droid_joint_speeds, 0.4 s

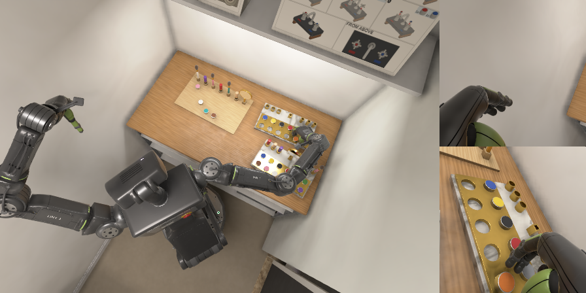R joints 103 133 -104 62 117 -65 -67, 30 -752 55, -1 1 -100, 98 -22 -1, 41, tips 15 19 124, 24 75 126, 7 75 125, -10 40 65, -22 40 58. L joints -34 147 91 88 106 -101 57, 399 128 535, 0 0 -100, -100 0 0, 96, tips 15 12 123, 21 -106 124, 4 -106 125, -13 -107 122, -28 -104 102. Torso joints 447. Base. Camera -180 -152 1304, 28 -15 -95, -48 -88 0

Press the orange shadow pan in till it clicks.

[-0.11, 0.00, -0.03, 0.01, -0.09, -0.03, 0.04, 0.58, 0.000, 0.000, 0.000, 0.000, 0.000, 0.000, 0.000, 0.000, 0.000, 0.001, -0.001, 0.003, 0.000, 0.000, 0.000, 0.00, 0.01, 0.00, 0.00, 0.00, 0.00, 0.00, 0.00, 0.000, 0.000, 0.000, 0.000, 0.000, 0.000, 0.000, 0.000, 0.000, 0.000, 0.000, 0.000, 0.000, 0.000, 0.000, 0.000, 0.000, 0.000, 0.000]
